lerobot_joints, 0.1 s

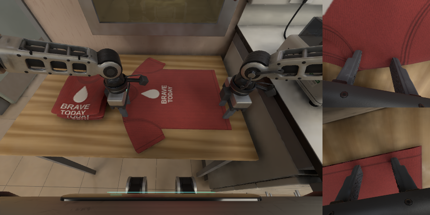R joints 97 53 -124 110 -96 62 -32, 396 -247 762, 0 0 -100, -100 2 0, 49. L joints 88 37 -112 106 82 -69 -20, 404 139 762, 0 0 -100, -100 2 0, 49. Torso joints 340. Base. Head 0 56. Camera 111 0 1201, 56 0 -83, 0 -100 0
{"right_j1.pos": 97.1, "right_j2.pos": 53.0, "right_j3.pos": -123.7, "right_j4.pos": 110.1, "right_j5.pos": -95.7, "right_j6.pos": 62.5, "right_j7.pos": -31.8, "right_grip.pos": 45, "left_j1.pos": 88.2, "left_j2.pos": 36.6, "left_j3.pos": -111.7, "left_j4.pos": 106.1, "left_j5.pos": 81.9, "left_j6.pos": -68.8, "left_j7.pos": -19.8, "left_grip.pos": 45, "t1.pos": 339.7, "forward.pos": 0.0, "left.pos": 0.0, "turn_left.pos": 0.0, "pan.pos": 0.0, "tilt.pos": 56.1}

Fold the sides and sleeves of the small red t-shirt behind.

{"right_j1.pos": 96.4, "right_j2.pos": 52.7, "right_j3.pos": -123.8, "right_j4.pos": 109.6, "right_j5.pos": -96.2, "right_j6.pos": 61.9, "right_j7.pos": -31.6, "right_grip.pos": 45, "left_j1.pos": 87.6, "left_j2.pos": 36.4, "left_j3.pos": -111.9, "left_j4.pos": 105.7, "left_j5.pos": 81.3, "left_j6.pos": -68.4, "left_j7.pos": -19.8, "left_grip.pos": 45, "t1.pos": 339.7, "forward.pos": 0.0, "left.pos": 0.0, "turn_left.pos": 0.0, "pan.pos": -0.2, "tilt.pos": 56.0}
